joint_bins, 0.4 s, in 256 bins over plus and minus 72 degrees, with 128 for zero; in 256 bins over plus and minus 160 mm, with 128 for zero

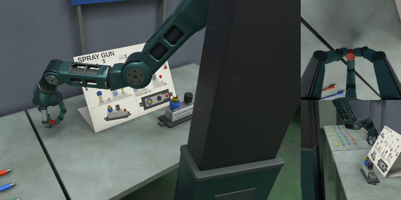R joints -68 30 60 -19 -53 -150, 303 483 904, 1 2 -100, -71 -70 -2, 14, tips 0 -16 152, 12 7 151, -14 8 151. Torso joints 814. Base. Camera -513 326 1498, 81 -22 -54, -24 -97 4

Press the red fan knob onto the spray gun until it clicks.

123 105 186 122 100 130 41 128 128 128 128 128 128 128 128 128 128 128 128 128
